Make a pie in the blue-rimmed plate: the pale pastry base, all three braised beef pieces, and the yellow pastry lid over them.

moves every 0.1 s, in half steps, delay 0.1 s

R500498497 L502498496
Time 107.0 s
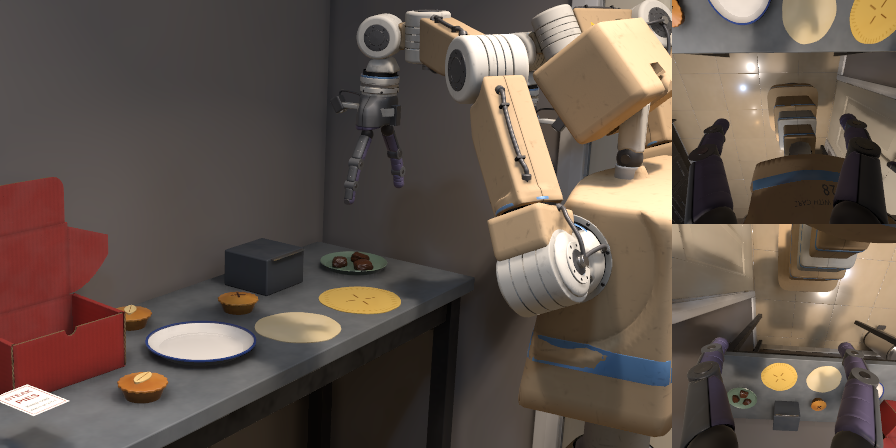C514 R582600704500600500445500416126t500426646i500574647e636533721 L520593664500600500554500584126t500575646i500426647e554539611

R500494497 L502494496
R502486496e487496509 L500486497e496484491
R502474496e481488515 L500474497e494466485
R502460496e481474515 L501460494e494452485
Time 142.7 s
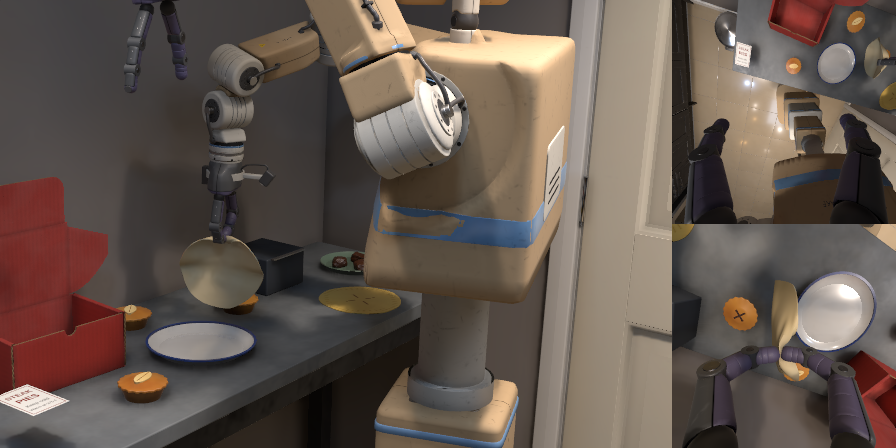C514 R457631704497600500479500402000t500488629i500504632e503540723 L444545612499600500530500596126t500575646i500426647e493489579

R495532463
R494522451
R492516446
R492518446
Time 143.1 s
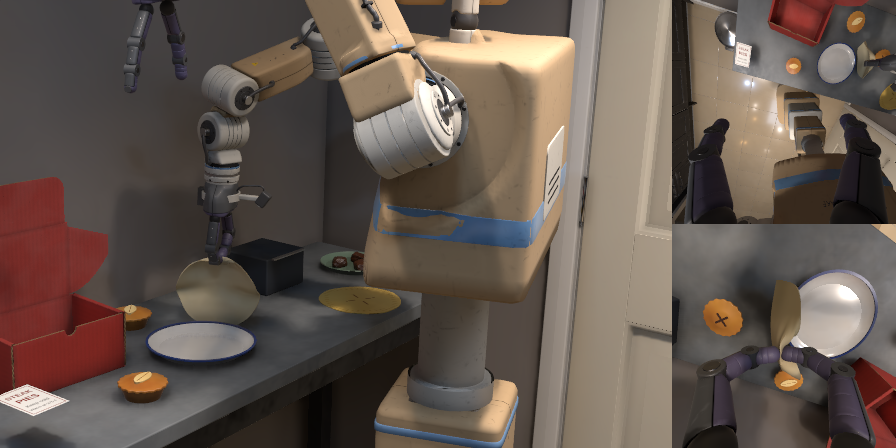C514 R455638696497600500479500402000t500488629i500504632e500545717 L444545612499600500530500595126t500575646i500426647e493489579

R492520450
R493526453
R493530453
R493532457
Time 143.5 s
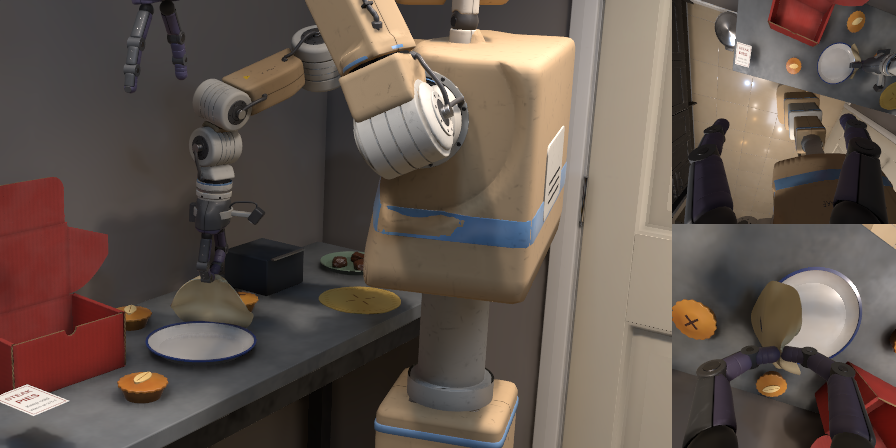C514 R453643686497600500479500402000t500488629i500504632e496550709 L444545612499600500530500596126t500575646i500426647e493489579

R495534458
R495534458
R493532457
R493532457
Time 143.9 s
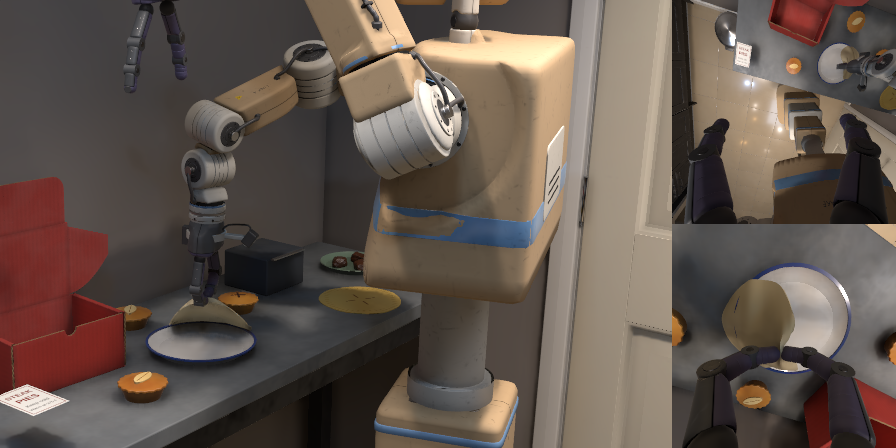C514 R451651677498600500479500402000t500488629i500504632e494556700 L444545612499600500530500596126t500575646i500426647e493489579

R495534458
R494532455
R493530457
R496528461
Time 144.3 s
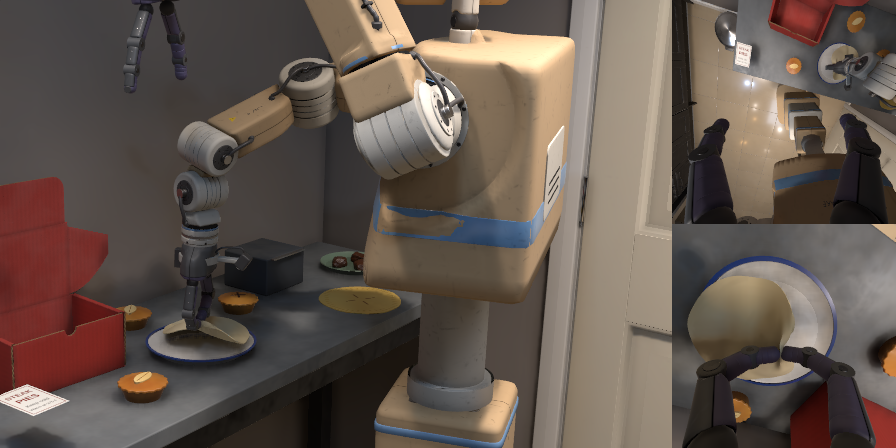C514 R449658669498600500479500402000t500488629i500504632e494563688 L443545612499600500530500596126t500575646i500426647e493489579

R498518471
R499508482
R501502494
hold
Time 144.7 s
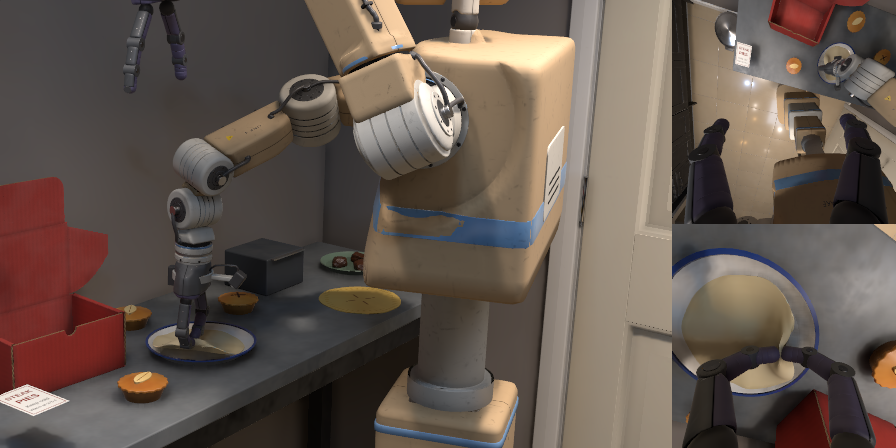C514 R448662663497600500479500402000t500488629i500504632e495566681 L443545612499600501530500595126t500575646i500426647e493489579

hold
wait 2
R506496501
R507496503
hold
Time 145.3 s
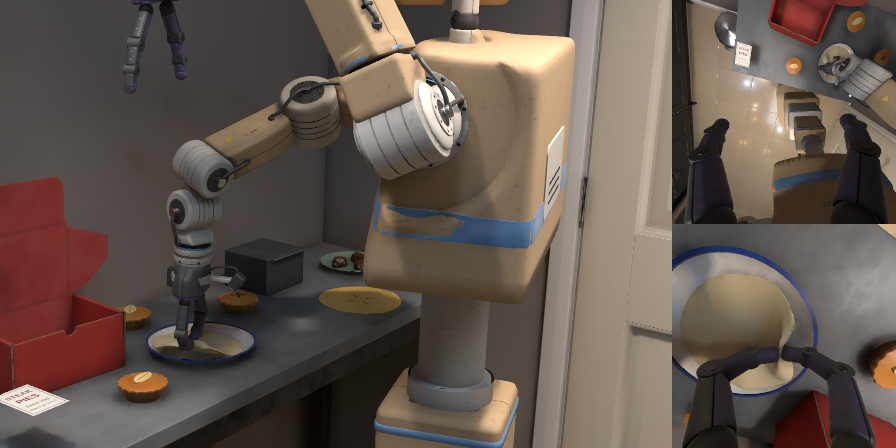C514 R448662663497600500479500402000t500488629i500504632e495566681 L443545612499600501530500596126t500575646i500426647e493489579

hold
hold
R506494501t500505498i500490493
R506492501t500499499i500501496
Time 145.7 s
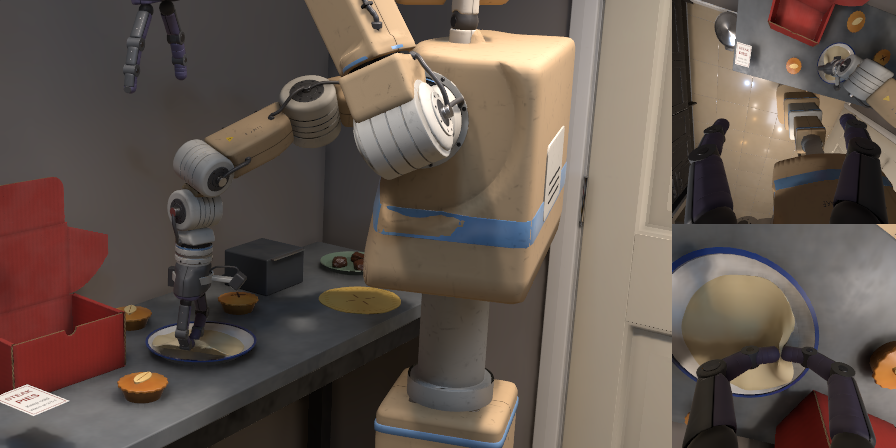C514 R448662664497600500479500402000t500488629i500504632e495566682 L443545612499600501530500596126t500575646i500426647e493489579

R504480502t500492501i500514498
R504468502t500489502i500519499
R505458503t500490502i500518501
R506458501i500510501e494464513
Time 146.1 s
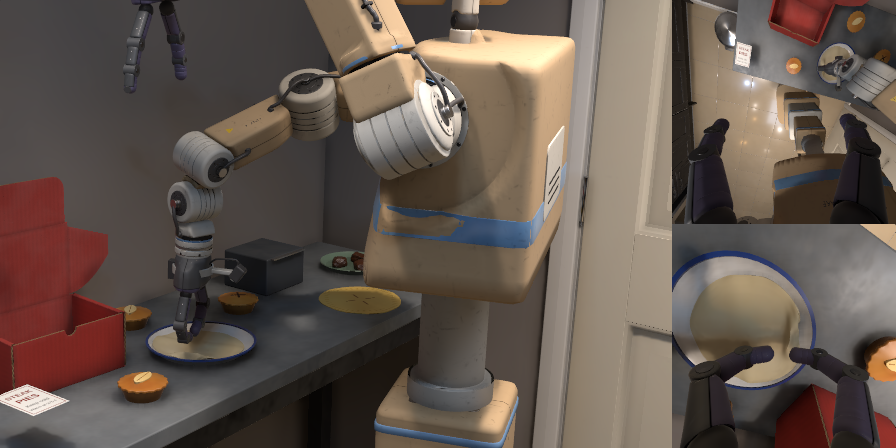C514 R448657664497600500479500402025t500478631i500519630e494562685 L443545612499600501530500596126t500575646i500426647e493489579

R504464500e498470508
R504476500
R504488500t500501499
R504494500
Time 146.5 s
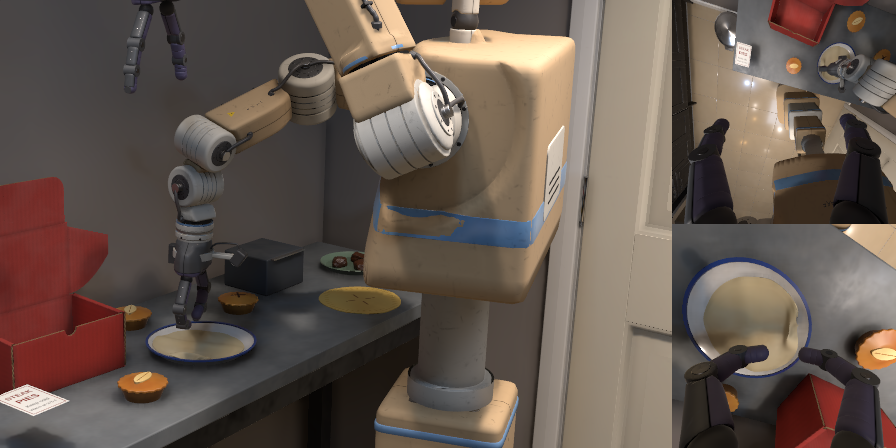C514 R448652664497600500479500402030t500476630i500523630e493557687 L443545612499600501530500596126t500575646i500426647e493489579

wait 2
Rt500499501
Rt500494506i500506506
Rt500483514i500521515
Rt500461516i500539516
Rt500461511i500543510
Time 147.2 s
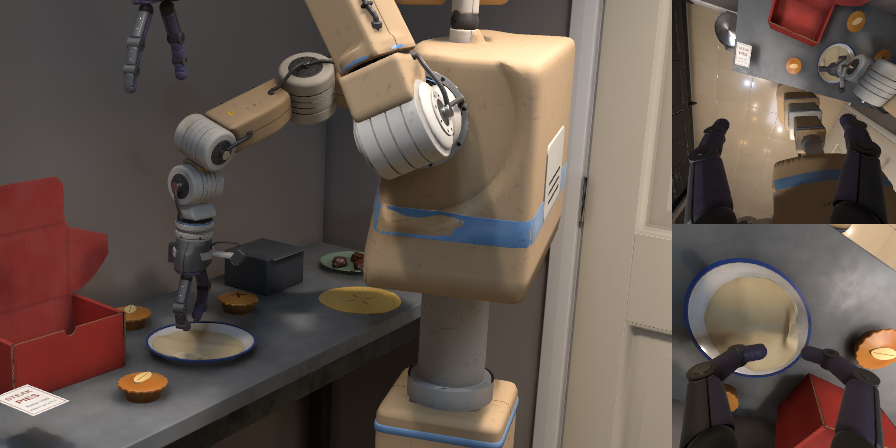C514 R448652664497600500479500402053t500466640i500535641e493557687 L443545612499600501530500595126t500575646i500426647e493489579

Rt500468502
Rt500483499i500516499
Rt500492499i500505499
hold
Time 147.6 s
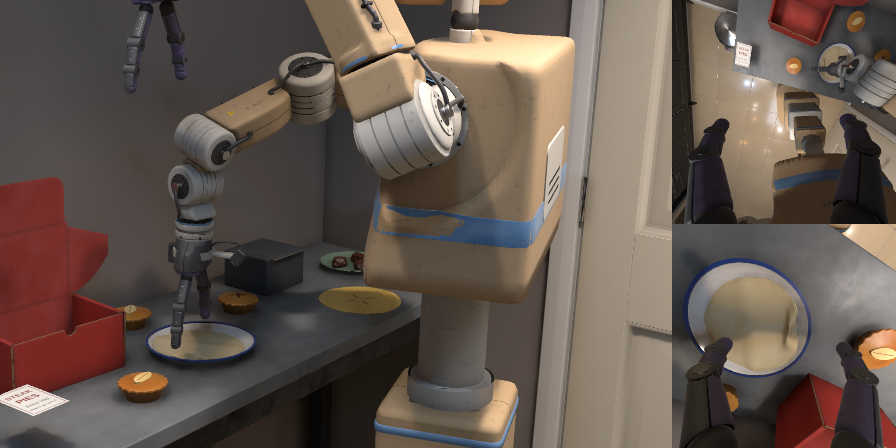C514 R448652664497600500479500402126t500426647i500573647e493557687 L443545612499600501530500596126t500575646i500426647e493489579

R505496504t500505500i500494500
R512496517500504500500t500512500i500488500
R522494534500506500500
R537492559500512500500t500509499i500490499
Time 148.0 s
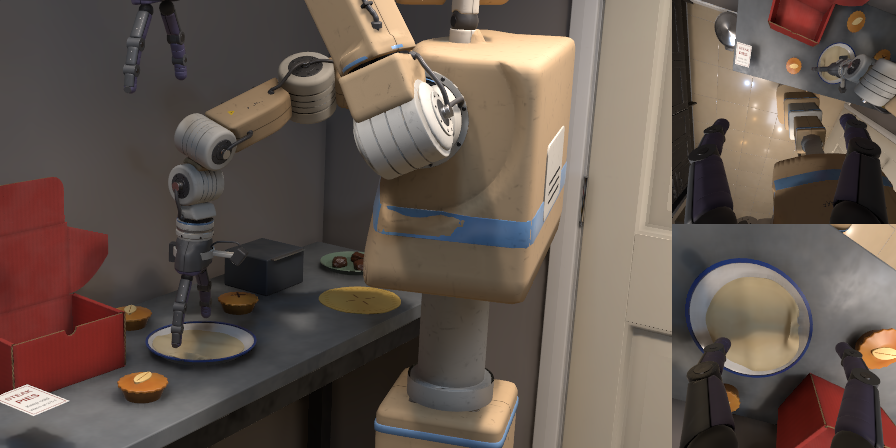C514 R449652666497600500478500403115t500433647i500565647e493556691 L443545612499600501530500595126t500575646i500426647e493489579

R547492579500516500500t500507499i500490499
R554492593500520500500t500506500i500489500
R556492598498520499500t500506500i500488500
R558490599498520499500t500507500i500488500
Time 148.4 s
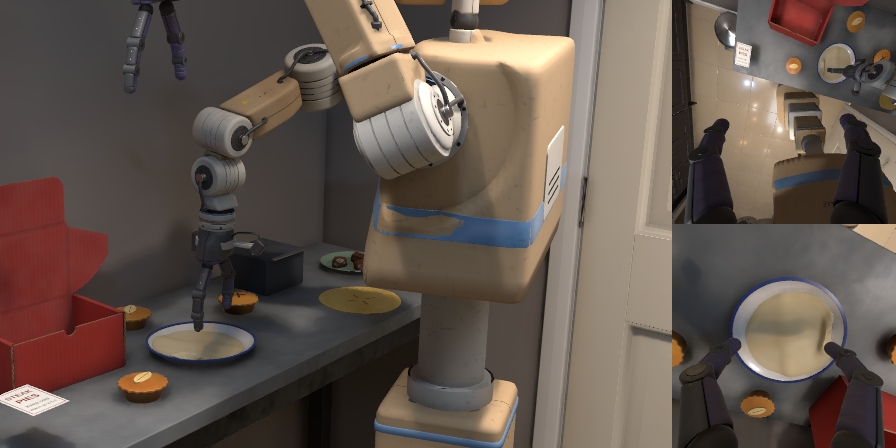C514 R458651682497600501467499406094t500443646i500553647e498555714 L443545612499600501530500595126t500575646i500426647e493489579

R558490599499522497500t500507500i500488500e547486594
R559490597501522498500t500508500i500488500e551484585
R557490597501522498500t500508500i500495500
R555488596501520498500t500508500i500495500
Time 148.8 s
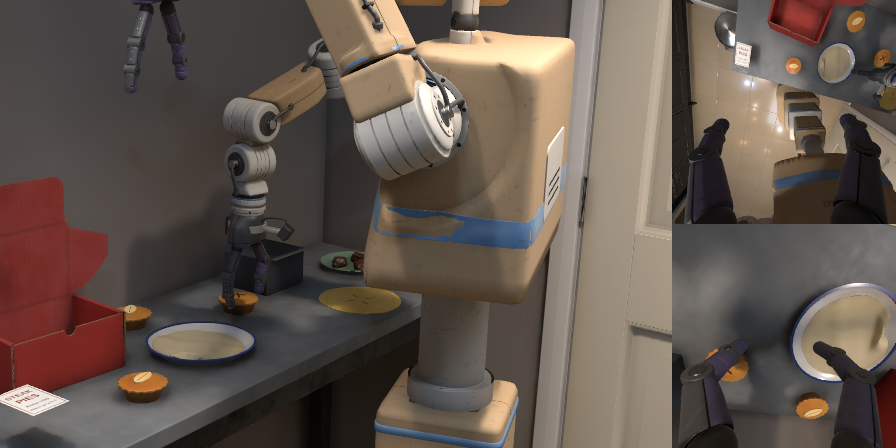C514 R470650702497600500453499412071t500451646i500539647e509552733 L444545612499600500530500595126t500575646i500426647e494489579

R556488598499520497500t500508500i500496500
R556490594498520499500t500508500
R556490594500520500500t500504500i500498500
R556488594501520498500t500505500e567488546
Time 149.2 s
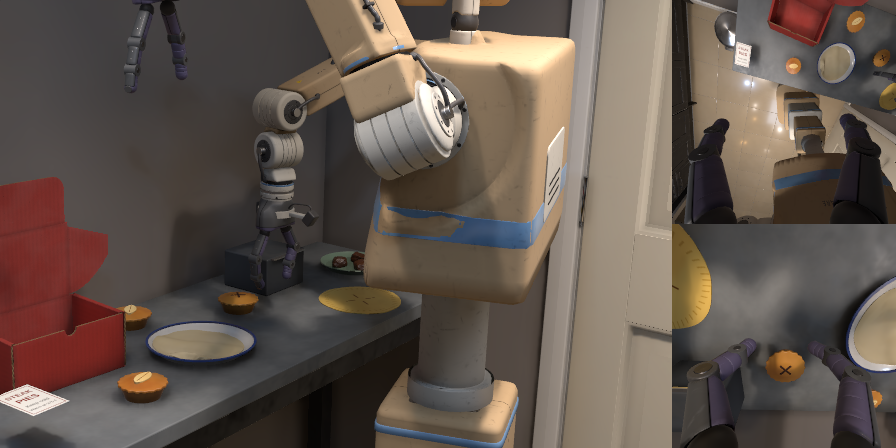C514 R481648723497600500440498420057t500461646i500535647e525551748 L444545612499600500530500596126t500575646i500426647e493489579

R553488595501520498500t500503499i500494499e567488537
R554488593501520498500t500502500i500499500e566492535
R555490596501520498500e565496530
R557490597500522500500i500503500e567498526
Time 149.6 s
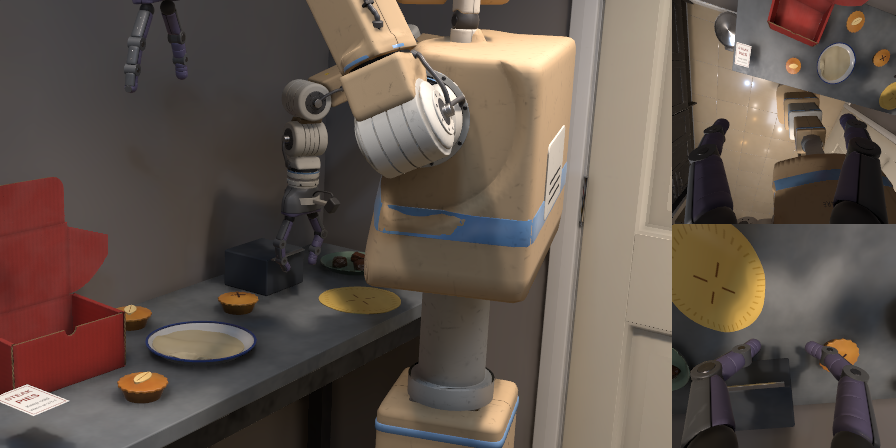C514 R492646743498600500429499429051t500464646i500533646e540549755 L444545612499600501530500595126t500575646i500426647e493489579

R556494594500522500500i500502500e560502519
R554496593503520499500e547502513
R554500593503520499500e540504509
R553504595501520498500e532506506
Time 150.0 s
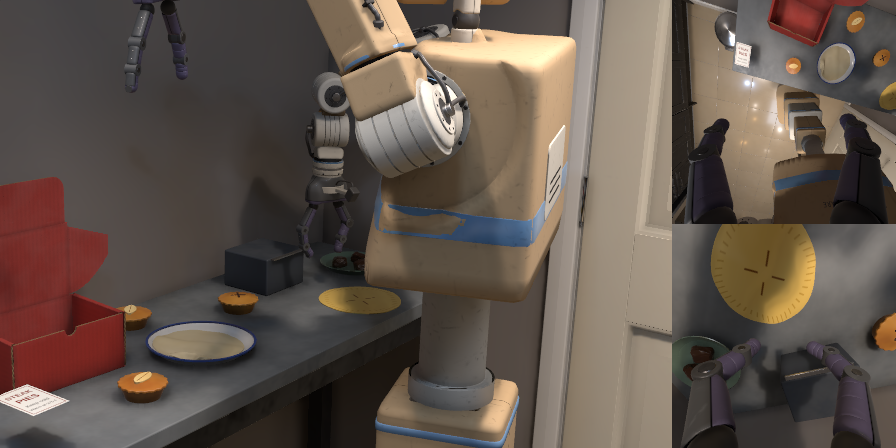C514 R503646763499600500420499440054t500464646i500535646e552549759 L444545612499600500530500595126t500575646i500426647e493488578

R556508594500520500500e522506504
R552508588502518501500e510510502 Le496506509
R545508578503516499500
R540512567501516498500
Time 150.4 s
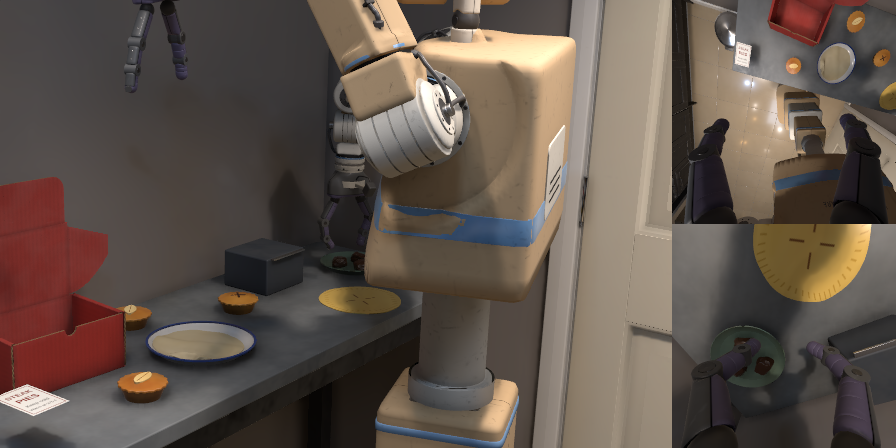C514 R514648782499600500412499452054t500464646i500535646e556551759 L444545612499600500530500596126t500575646i500426647e493489579

R533512557500516500500
R527514546502512501500
R521514532503506499500
R515512520503504499500
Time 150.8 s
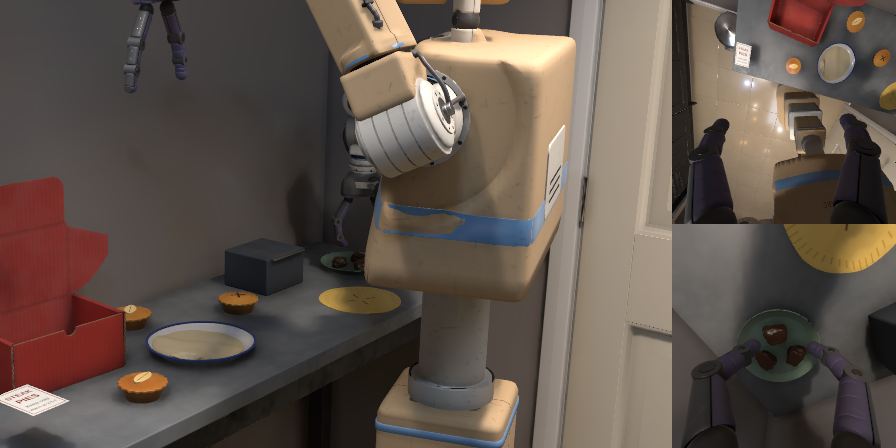C514 R520651794499600500408499460054t500464646i500535646e553554759 L444545612499600500530500595126t500575646i500426647e493489579

R508508510
R505502503
hold
hold
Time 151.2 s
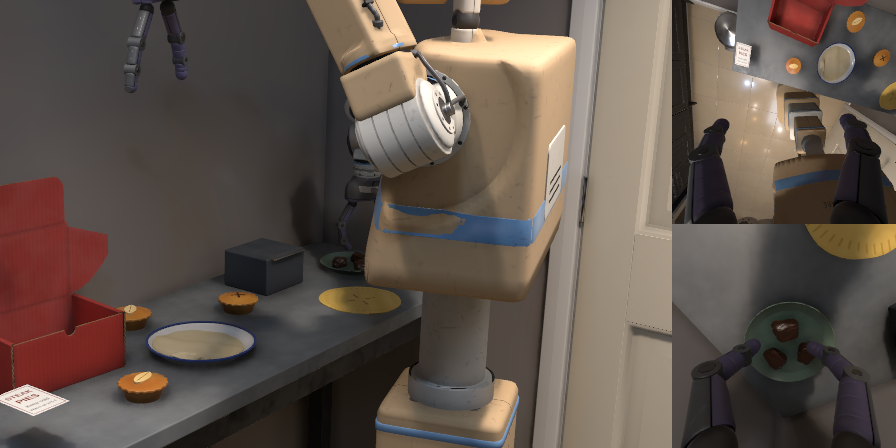C514 R521653797499600500408500462054t500464646i500535646e552555759 L444545612499600500530500595126t500575646i500426647e493489579

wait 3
R501496494
R500496491
hold
hold
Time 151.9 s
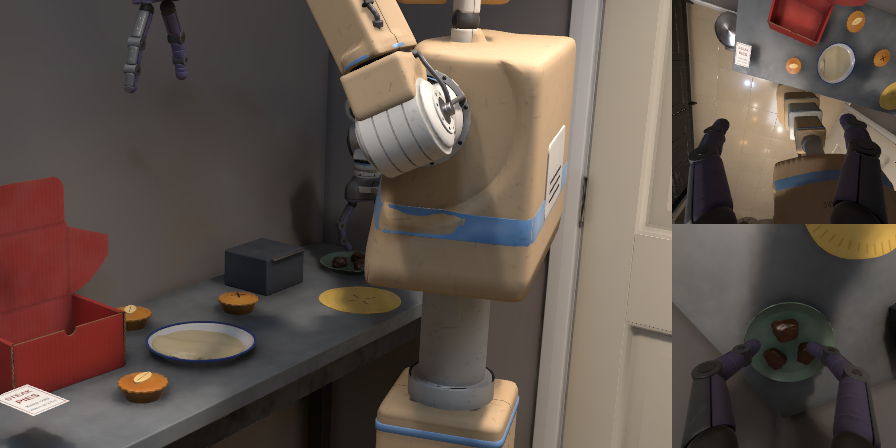C514 R521653796500600501408500462054t500464646i500535646e552555759 L444545612499600500530500595126t500575646i500426647e493489579

hold
R501510494t500499500i500501500
R502524492
R502534492
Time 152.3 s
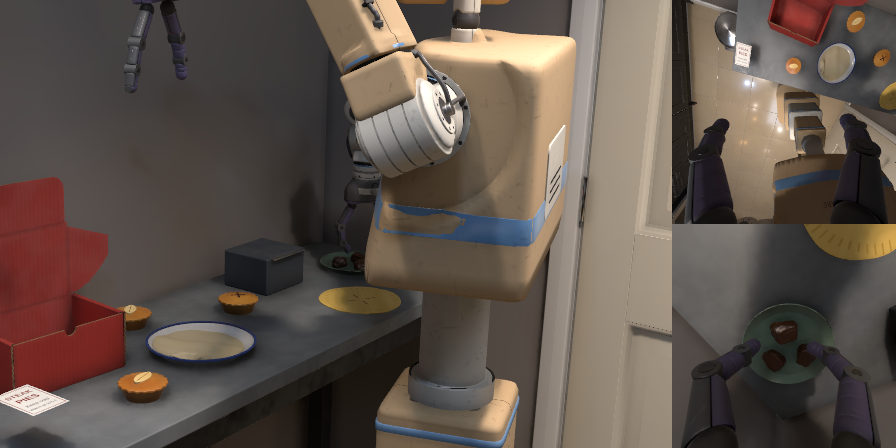C514 R521656796500600500408500462055t500464646i500535646e552556758 L444545612499600500530500595126t500575646i500426647e493489579

R503534495i500501500
R502526496
R502516496
hold
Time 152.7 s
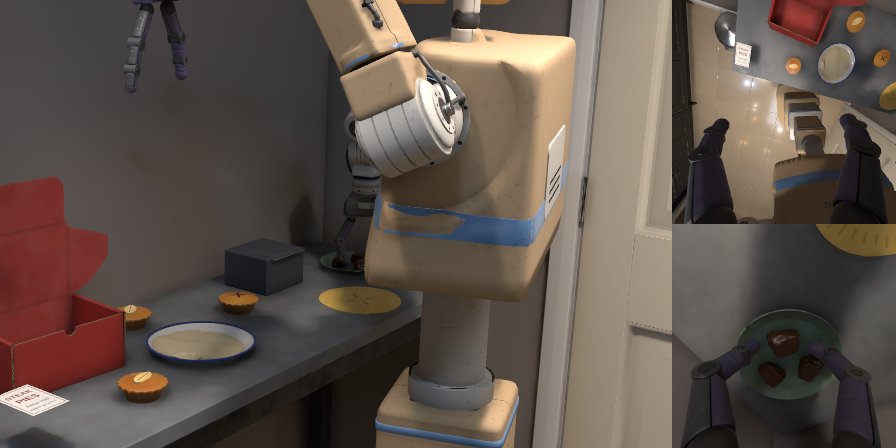C514 R521663796500600500408500462055t500464646i500536646e549561757 L444545612499600500530500595126t500575646i500426647e493489579

R502498496
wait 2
Rt500506500i500494500
R502498496t500512500i500488500
Rt500512500i500488500
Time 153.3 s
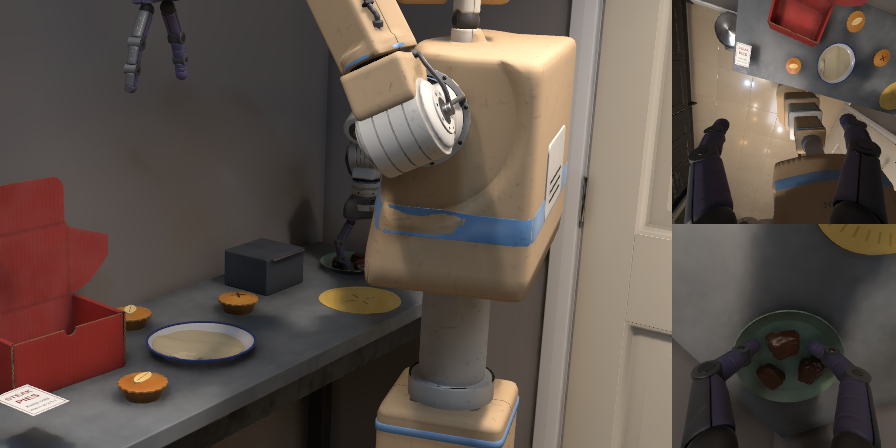C514 R521663796499600500408500462051t500466646i500534646e549561757 L444545612499600500530500596126t500575646i500426647e493489579

Rt500511500i500489500
Rt500503499i500496499
R503492495t500503499i500496499
R503478495t500503499i500496499
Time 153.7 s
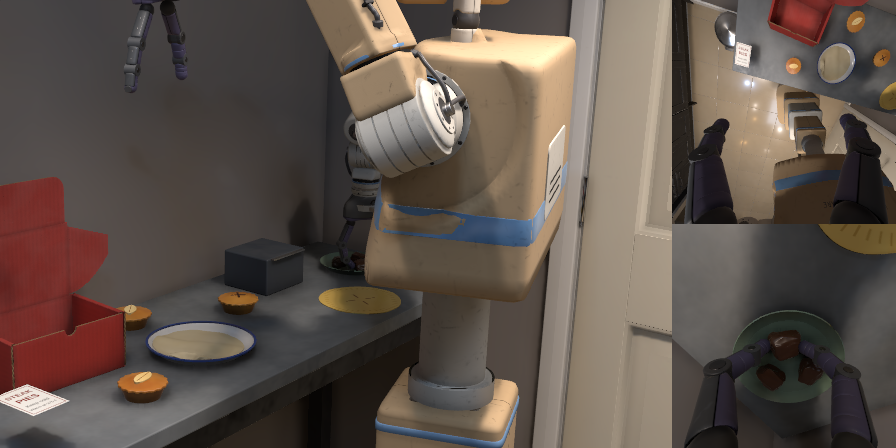C514 R521663796500600500408500462031t500476646i500524646e549561757 L444545612499600500530500595126t500575646i500426647e493489579

R503462495
R500450491
R497450488
R494460484
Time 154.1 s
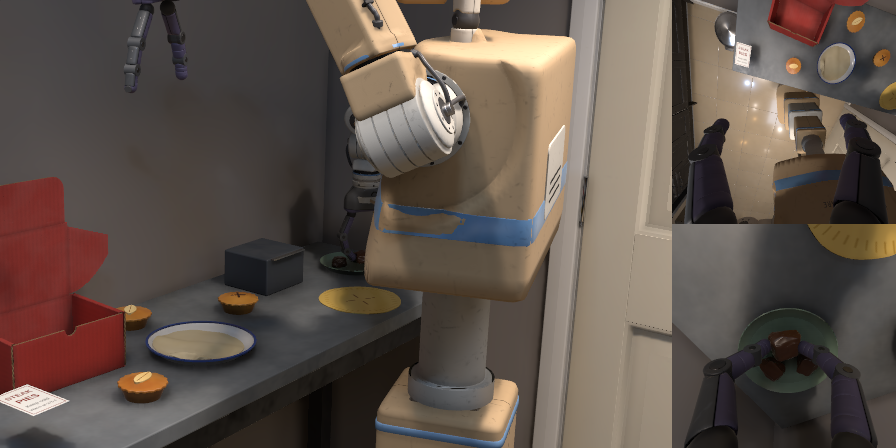C514 R521656795499600501408500462029t500477646i500523646e553556759 L444545612499600500530500595126t500575646i500426647e493489579

R494476484
R499486488
hold
hold
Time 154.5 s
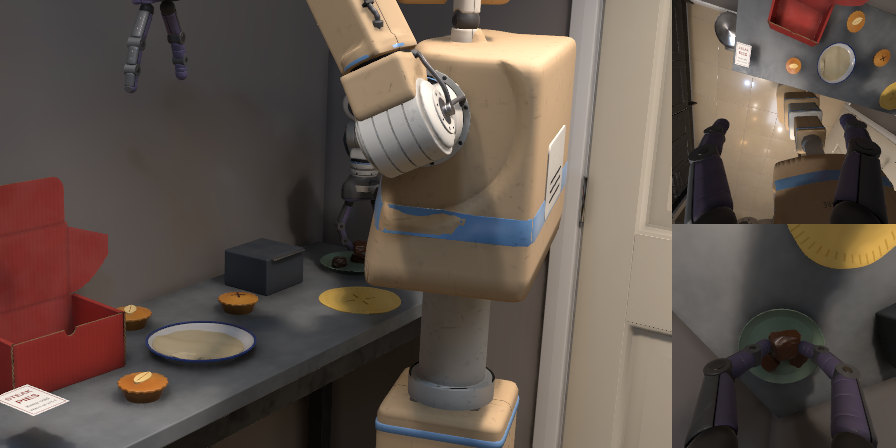C514 R520652793499600501408500462029t500478646i500523646e554554759 L444545612499600500530500596126t500575646i500426647e493489579

hold
R491492481
R480486462
R465474438500498500500
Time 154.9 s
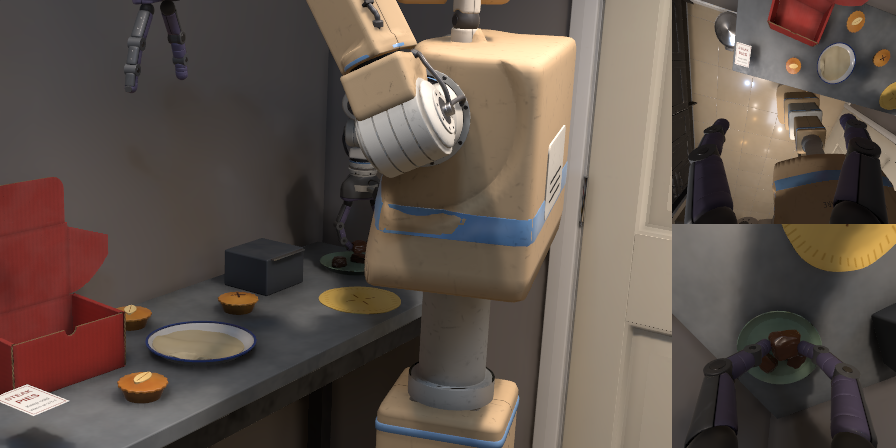C514 R517651790499600501408500462028t500478646i500523646e555553759 L444545612499600500530500595126t500575646i500426647e493489579

R455466420500496500500
R446468407
R444478402498498499500
R439486397498496499500
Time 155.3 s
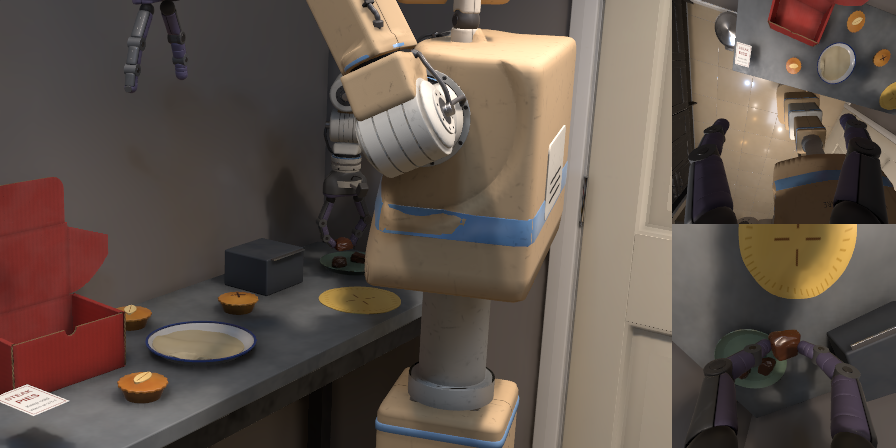C514 R507646772500600501408500460028t500478646i500523646e553551759 L444545612499600500530500596126t500575646i500426647e493489579

R439494397498494499500
R440500395499494502500
R442502396499496502500e437504480
R442504396499496502500e424504474
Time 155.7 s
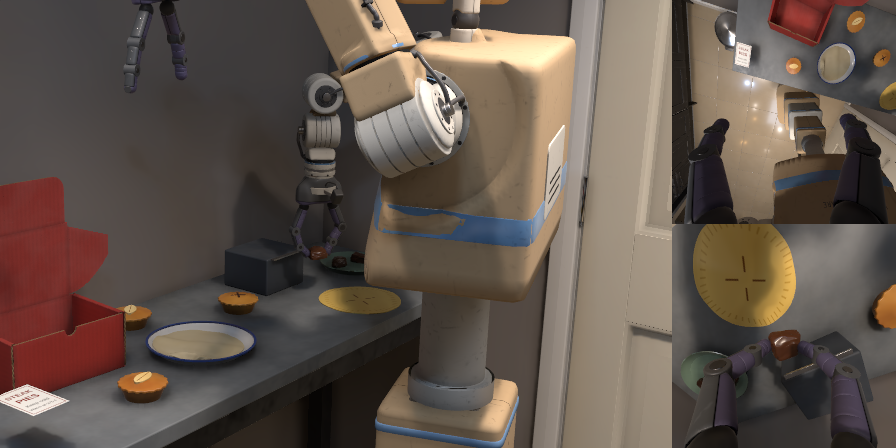C514 R494646751499600501410500456028t500478646i500523646e542552756 L444545612499600500530500596126t500575646i500426647e493489579

R440504400498496499500e422502464
R439504397498494499500
R441504398500494500500
R440504395
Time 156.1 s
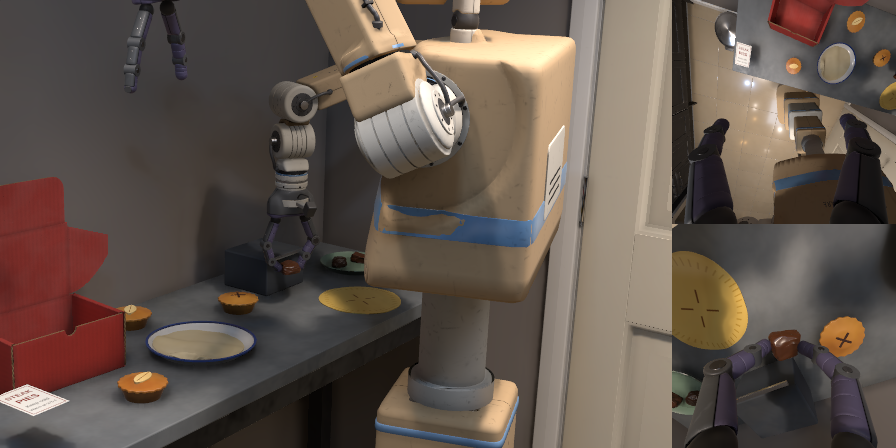C514 R481648731500600500412500453028t500478646i500523646e526553748 L443545612499600500530500595126t500575646i500426647e493489579

R441506398499496502500
R439504397499496502500
R443502399500496500500
R442500401500496500500
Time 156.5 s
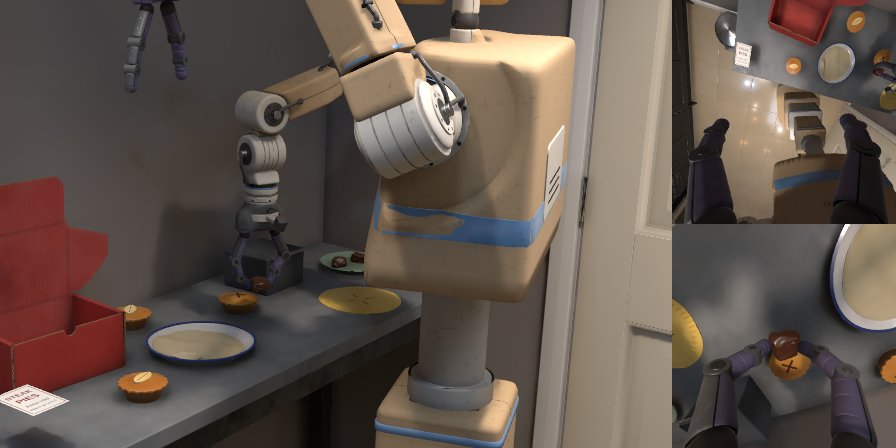C514 R469649710500600500413500451028t500478646i500523646e510556734 L444545612499600500530500595126t500575646i500426647e493489579

R442502401499496502500e440508411
R442502401499496502500e446504402
R447502405499496502500
R455516420500496500500
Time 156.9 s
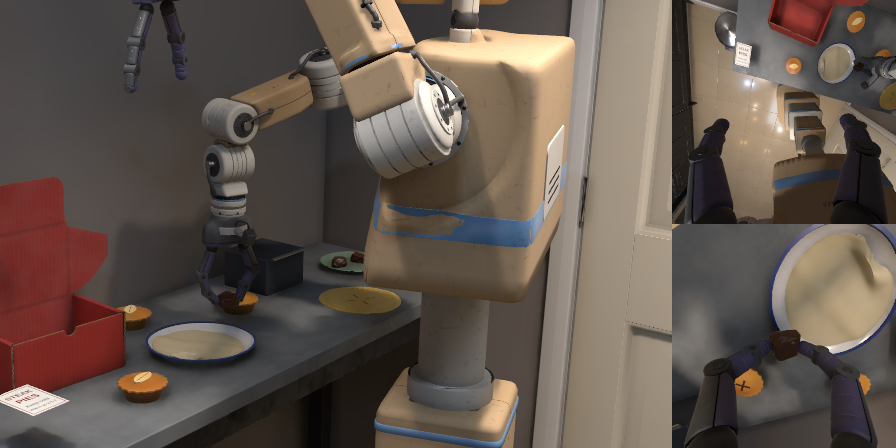C514 R457650690500600500414500449028t500478646i500523646e499557714 L444545612499600500530500595126t500575646i500426647e493489579

R469534444502496501500
R483546470501496503500
R496546489
R504536502
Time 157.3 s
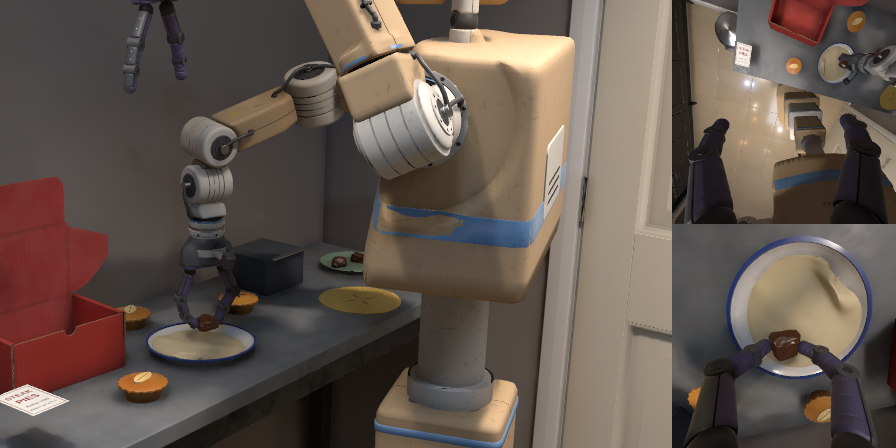C514 R452659683500600500415500447028t500478646i500523646e496564702 L443545612499600501530500595126t500575646i500426647e493489579

R504522502
R503510499
hold
R504498500
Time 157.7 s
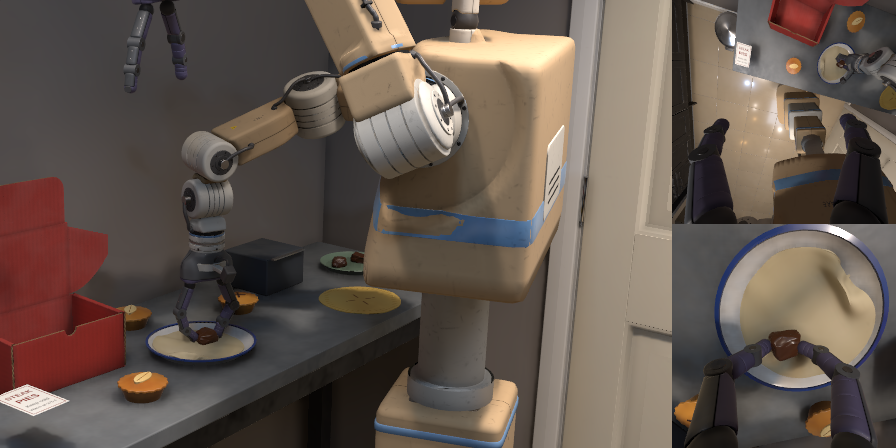C514 R452663683499600500416500446028t500478646i500523646e496566700 L444545612499600501530500596126t500575646i500426647e493489579

hold
hold
hold
R504496502
R505496503
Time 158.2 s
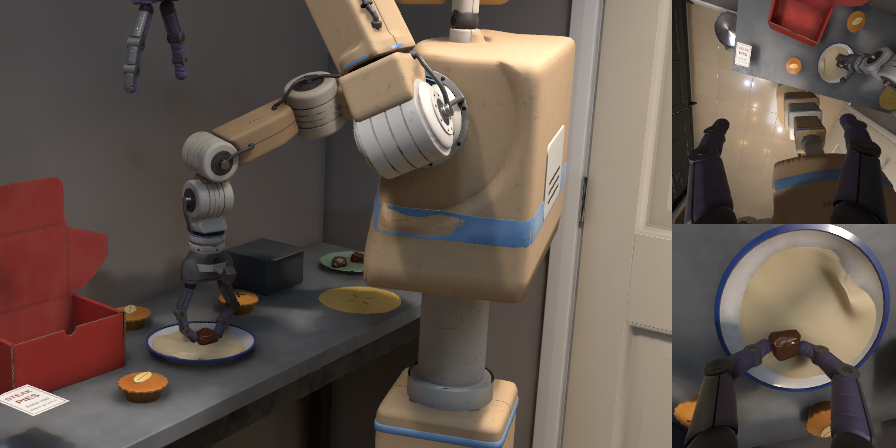C514 R452663683499600500416499447028t500478646i500523646e496566701 L443545612499600501530500596126t500575646i500426647e493489579

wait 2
R504498500
hold
R504496500t500501500i500498500
Rt500495500i500504500
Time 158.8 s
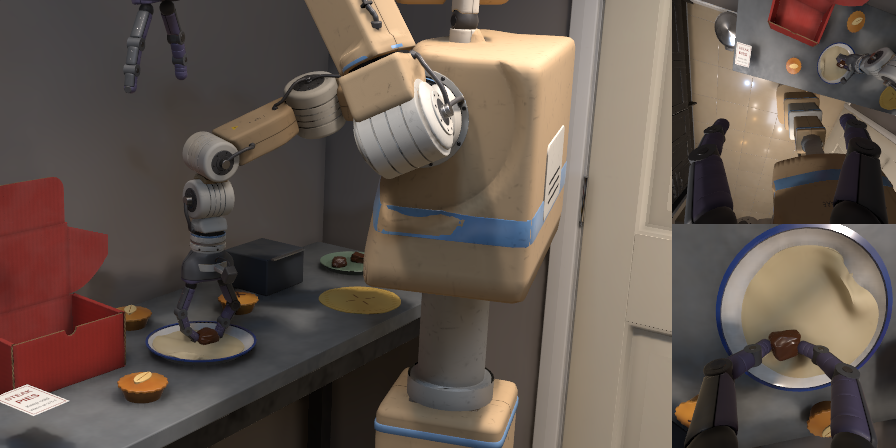C514 R452663683499600500415499447028t500478646i500523646e496566702 L443545612499600501530500595126t500575646i500426647e493489579

R504486500t500489500i500510500
R505470503t500487500i500513500
R511452514502502501500i500510500
R521438532502506501500
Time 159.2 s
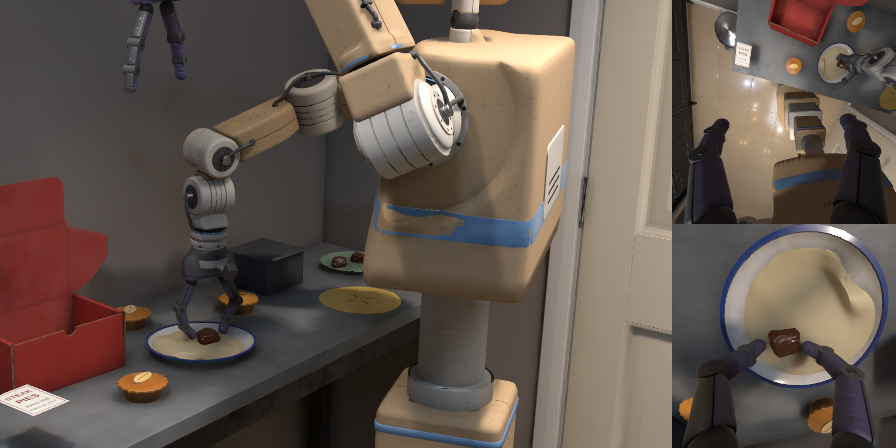C514 R452659684499600500415499447049t500466646i500532647e496563705 L443545612499600501530500595126t500575646i500426647e493489579

R538442552504512500500
R553462575504516500500e530470584
R563482588506518501500
R565492594506516501500
